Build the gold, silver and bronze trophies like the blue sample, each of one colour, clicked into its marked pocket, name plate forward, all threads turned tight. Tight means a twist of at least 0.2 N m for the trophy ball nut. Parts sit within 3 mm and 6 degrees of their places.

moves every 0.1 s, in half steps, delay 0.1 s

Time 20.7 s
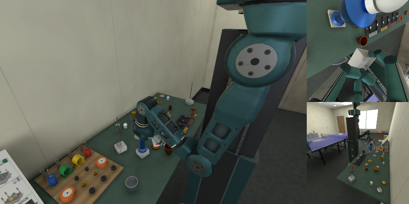C528 R505619387538585536589456511057t500530606i534520656m465520656e542596333

R533444588507502505500
R525458599
R510472605498504498500
R494484606493502495500
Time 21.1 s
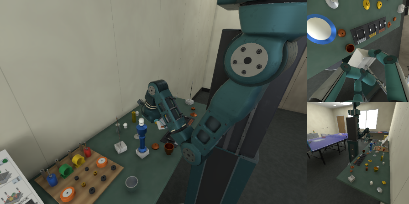C528 R510609403535585539591459509057t500530606i534520656m464521656e539594342

R470504603488500488500
R453522594482498483500
R442538576481496481500
R439548557483494481500
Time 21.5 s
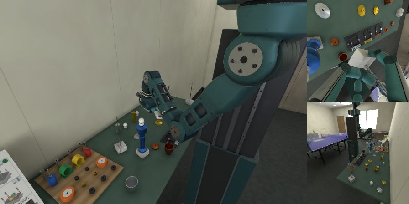C528 R506610425542585531587453512057t500530606i534520656m465520656e529584361

R443552540485492481500
R449550527488490484500
R454550521492490485500
R462546512494492487500
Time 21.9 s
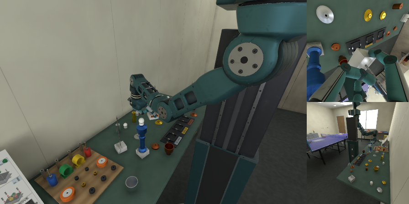C528 R495620435552582523579444523057t500530606i534520656m465520656e518571373

R469540505496492489500
R480524499499494494500
R490508498500496498500
hold
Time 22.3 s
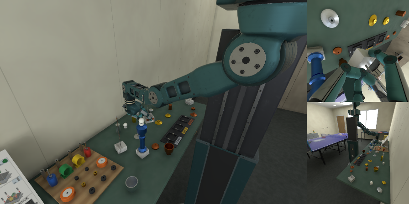C528 R489628437558578523573438529057t500530606i534520656m465520656e509559378

R502498498
hold
hold
hold
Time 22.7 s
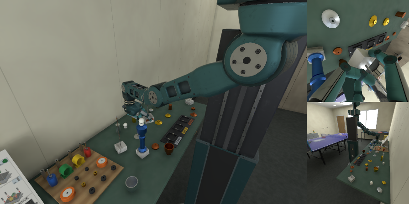C528 R489629437557579523573438529057t500530606i534520656m465520656e509559378

B496500500
B488500500
B478500500
B467500500
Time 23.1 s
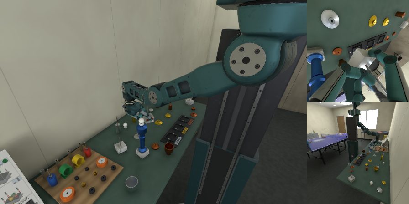C528 R489629438558578523573438529057t500530606i534520656m465520656e510559380

B458500501
B449500501
B443500501
B437500501
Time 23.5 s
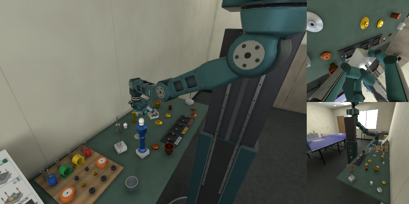C528 R498629452557579523573438529057t500530606i534520656m465520656e519560394

B433500501
B430500501
B429500501
B429500501
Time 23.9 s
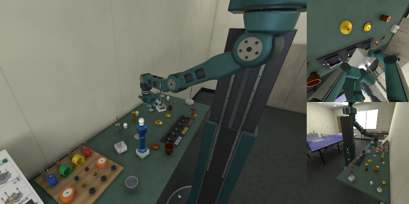C528 R512629475557579523573438529057t500530606i534520656m465520656e533560417

B431500501
B435500500
B440500500
B447500501
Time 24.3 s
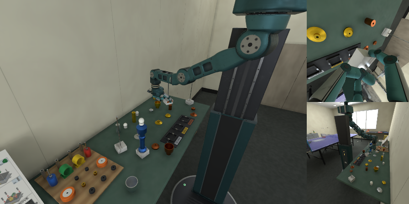C528 R528629500557579523573438530057t500530606i534520656m465520656e548559442

B454500501
B463500501
B472500500
B483500500
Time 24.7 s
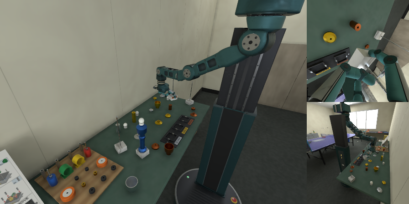C528 R538629517557579523573438530057t500530606i534520656m465520656e559559459

hold
hold
hold
R507510483500494498500 B499500500
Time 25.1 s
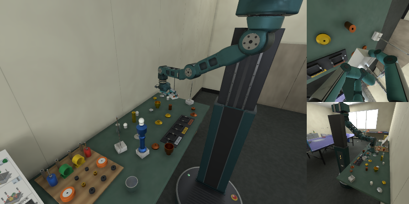C528 R540629521557579523573438530057t500530606i534520656m465520656e561559462

R518526472498486498500
R533542457498478498500
R539548445498472498500
R546552428500468498500
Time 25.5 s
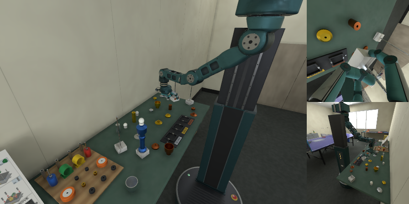C528 R543634516555578528569438537057t500530606i534520656m465520656e566570456

R546550424500466498500
R548552424500466500500
R548550428500466500500
R547548432500468500500
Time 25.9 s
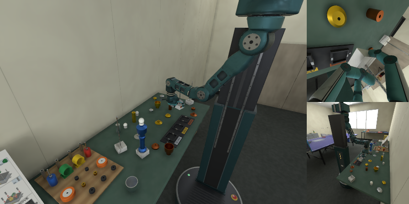C528 R553645501548578540558438552057t500530606i534520656m465520656e580587438

R544544438502468502500
R534538451502472502500
R524530465502480500500
R511524483500490500500
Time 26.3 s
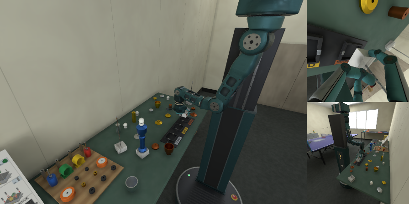C528 R561655488536579550545438564057t500530606i534520656m465520656e593595422

R503520494500496500500
R500514500
hold
R500500498500500500500
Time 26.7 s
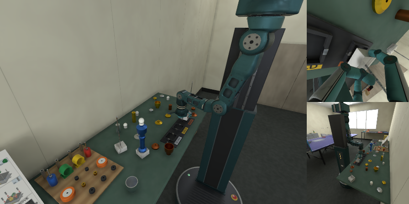C528 R563659486533579552542438566057t500530606i534520656m465520656e596596419

hold
hold
hold
R501498504495500507500
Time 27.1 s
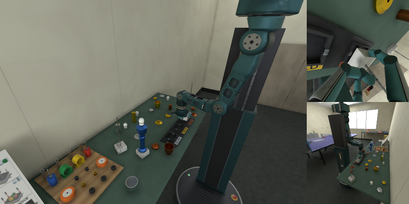C528 R563660486533579552542438566057t500530606i534520656m465520656e596596419

R501498508488500514500
R503498507485500516500
R503500505488500512500
R504502501
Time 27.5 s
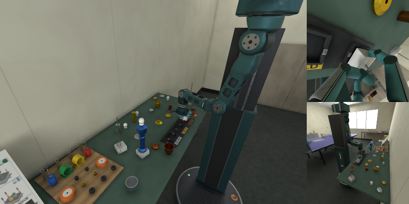C528 R563660487527584546547447570057t500530606i534520656m465520656e596596421

R504502499
R502502498
R502502500498500498500
R502502502
